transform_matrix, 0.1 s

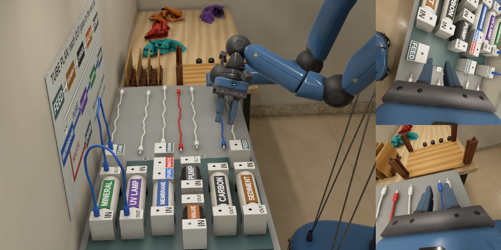R 477 -438 62, -18 -85 -50, -98 21 0, 29. L 577 31 149, 29 41 -86, 95 -8 29, 29. Base. Camera 925 1297 848, -16 -86 -48, -98 20 -3
right matrix: -0.102 -0.978 -0.180 0.477 -0.485 0.207 -0.850 -0.438 0.868 0.000 -0.496 0.062; gripper: 0.029
left matrix: -0.048 0.954 0.295 0.577 0.907 -0.082 0.412 0.031 0.418 0.287 -0.862 0.149; gripper: 0.029
base: 0.000 0.000 0.000

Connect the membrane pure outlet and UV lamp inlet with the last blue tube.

right matrix: -0.105 -0.978 -0.179 0.474 -0.485 0.207 -0.849 -0.438 0.868 -0.002 -0.497 0.063
left matrix: -0.051 0.954 0.296 0.575 0.907 -0.080 0.413 0.031 0.418 0.290 -0.861 0.151
base: -0.001 0.000 0.000
